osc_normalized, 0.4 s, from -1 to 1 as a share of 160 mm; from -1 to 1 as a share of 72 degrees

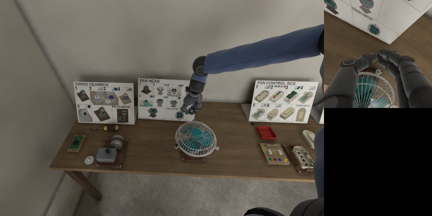R 763 -352 177, 20 -4 -98, 9 -99 6, 2, tips 0 -13 177, 15 11 178, -15 12 178. Base. Camera 137 -27 890, 69 -16 -71, -23 -97 0

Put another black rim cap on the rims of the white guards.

[-0.373, -0.047, 0.184, 0.008, 0.132, 0.093, 1.00, 0.000, 0.000, 0.000, 0.000, 0.000, 0.000, 0.000, 0.000, 0.000, 0.000, 0.000, 0.001]
